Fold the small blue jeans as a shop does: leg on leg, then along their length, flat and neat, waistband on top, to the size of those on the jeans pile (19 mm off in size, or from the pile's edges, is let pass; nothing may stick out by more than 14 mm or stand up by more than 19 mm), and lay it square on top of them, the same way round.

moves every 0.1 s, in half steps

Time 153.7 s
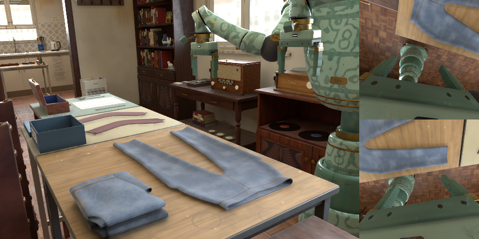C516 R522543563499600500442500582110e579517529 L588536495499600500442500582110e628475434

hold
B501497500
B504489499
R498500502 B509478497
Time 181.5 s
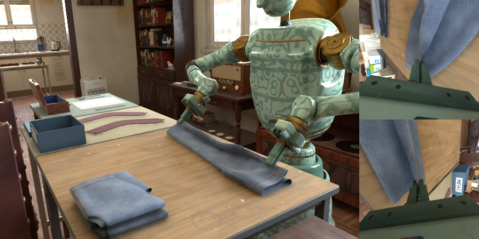C516 R496600591436566461443425466004e517550682 L561600472436566461556575534003e661545464

R513514511490500517500 L506514503490500515500
R511512507492500513500 L504510502492500513500
R511512507495500511500 L504508500493500509500
L502504500495500506500
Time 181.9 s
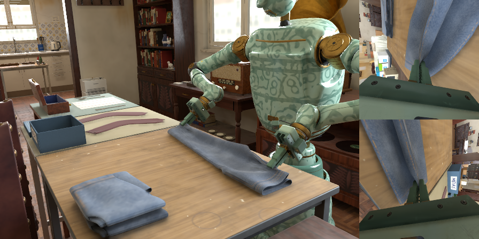C516 R498603592430557457451418470004e520553684 L562603472430557457549582530003e663547465

hold
hold
hold
hold
hold
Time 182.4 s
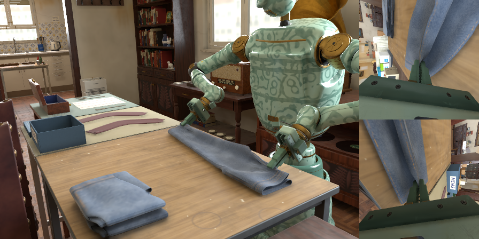C516 R498604593429556457452417470004e520553684 L562603472429556457548583529003e663547465

L498498502
hold
hold
hold
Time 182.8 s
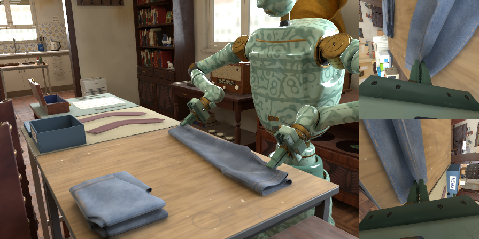C516 R498604593429556457452417470004e520553684 L562603472429556457548583529003e662548465

hold
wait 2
R502500500 L502500500
R504500502498500502500
R508500505 L504500500
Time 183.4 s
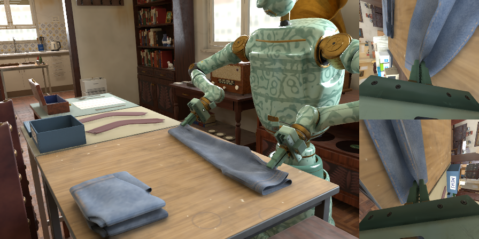C516 R499604593429556457452417471004e520553684 L562603472429556457548583529003e662548465

R509498505 L506502503498500502500
R509498505500500502500 L506502503
R509500507 L504502500
R511502507500500502500 L504502500500500502500
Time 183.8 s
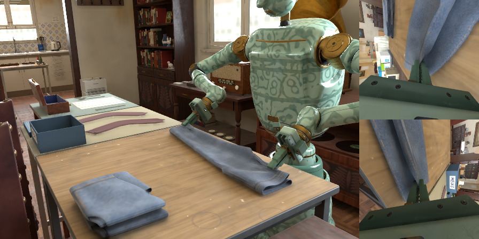C516 R501604594429555457453417471004e521554685 L563604473429555457547583529003e663548465

R511502507498500504500 L504504502498500504500
R509502505 L504504502
R508504505 L504504500
R506506505500500502500 L502502500500498502500
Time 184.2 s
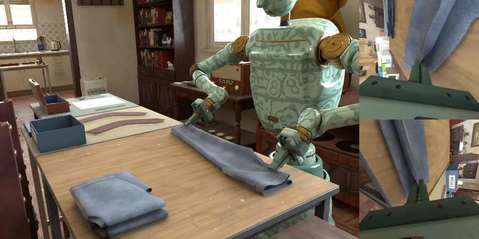C516 R503605595428554456454416472004e522554686 L563605473428554456546584528003e663548466

hold
hold
hold
L502500500
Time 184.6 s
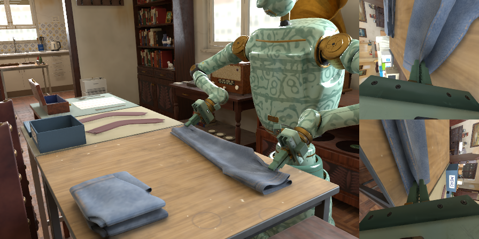C516 R503605595428553456455415472004e523555686 L563605473428553456545585528003e663549466

hold
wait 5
R498498500 L500498500
R496498498
R494498497
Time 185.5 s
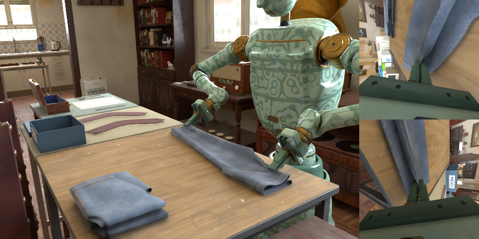C516 R503605595428553456455415472004e522555686 L564605473428553456545585528003e663549466

R494498497500500500510 L498498498500500500510
R496496498500500500505 L498496498500500500506
R496494498498500500508 L498494498500500500511
R496492498 L496492500
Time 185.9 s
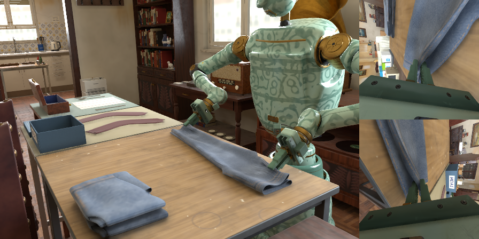C516 R501605594428553456455415472013e522554686 L563605473428553456545585528009e663549466

R496492498500500500513 L496492500500500500516
R498492498 L496492498
R498492498500500500508 L496492498500500500508
R496492500 L498492498
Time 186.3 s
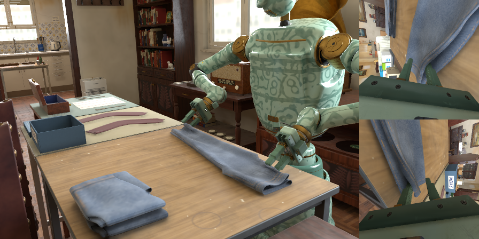C516 R501603594428553456455415472034e522554686 L562603472428553456545585528033e663548465

R496494500 L498492500
hold
R500498500
hold
hold
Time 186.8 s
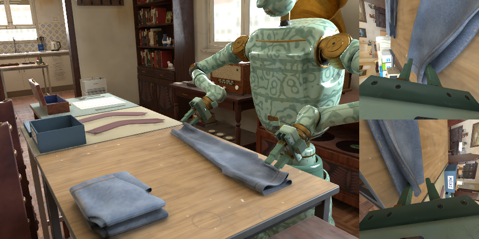C516 R500602594428553456454415472034e521553686 L562602472428553456545585528033e663548465

R506498503500500502500 L506498503498500502500
R511498505498500504500 L513498508
R513500508 L517500510
R513500508498500504500 L515500510500500502500
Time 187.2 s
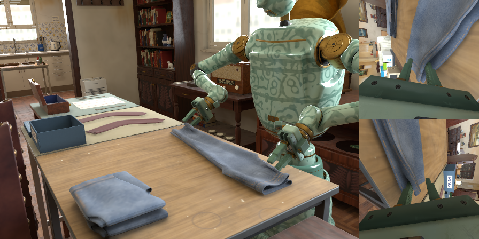C516 R502602595427551455456414473034e522554686 L564602474427552455544585527033e664547466

R511500507 L513498510
R511500507500500504500 L515498510500500502500
R511498507 L515498508498500502500
R513498508498500502500 L515500508
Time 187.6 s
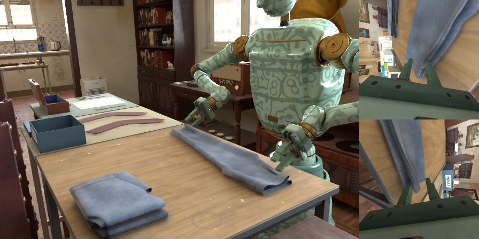C516 R505602596426549455458413474034e524554687 L568602475427551455543586527033e666547466

R513500508498500504500 L515500510
R511500507498500504500 L515498510500500502500
hold
R502500502 L504500502
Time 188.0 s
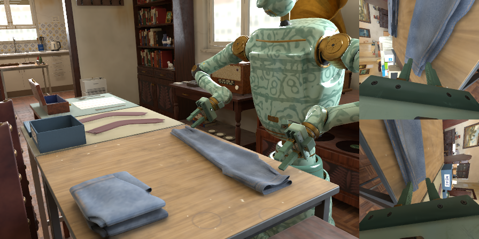C516 R507602597425547454460412475034e525555688 L570602477426550455542587527033e668546466

hold
hold
R496492500500500500490 L498496498500500496500
R490486497500500500480 L495492493503500494500
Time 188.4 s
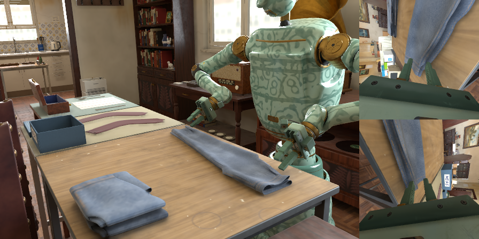C516 R506601597425547454460412475014e525554689 L570601477427552455544586527033e668546466

R487486494 L493490491505500492500
R487486494 L493488491507500491500
R485488492e489490495 L493488493507500489500
R481490492500500498500 L493488491507500489500
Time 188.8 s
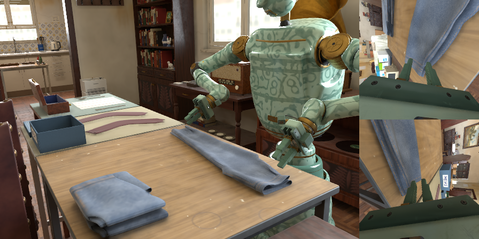C516 R502599596425547454460412475014e523553688 L568599475431559458550581531033e667543465

R479494490505500492500 L493488489508500487500
R477496489507500489500 L493488489508500485500
R475496489510500485500 L493488491510500485500
R479498490512500481500 L493488491512500483500
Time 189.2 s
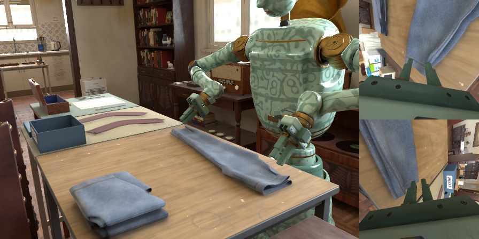C516 R497598593430557457451418470014e520550686 L566597472439570462559572536033e665541464

R485496492513500477500 L495488491512498481500
R489496495513500477500 L495488491512498479500
R492496497515500475500 L495488491512500479500
R494496497517500472500 L495490491515500477500
